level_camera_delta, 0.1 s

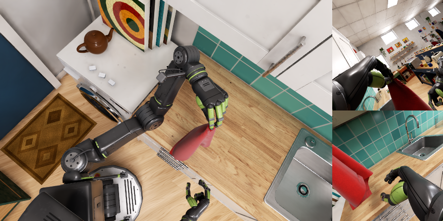R 218 946 -32, -12 47 87, 99 0 14, 36, tips 15 22 124, 23 72 125, 6 73 125, -10 40 66, -21 39 59. L 204 618 153, 34 62 -71, -28 79 55, 0, tips 13 -38 125, 24 -50 125, 6 -50 126, -10 -43 56, -22 -42 51. Camera 2083, 10 95 29, 99 -10 0

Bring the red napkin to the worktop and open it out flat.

R500500500500500500501t500500500i500500500m500500500r500500500l500500500 L500500499500500500501t504479492i497511495m499510494r500500500l501501500
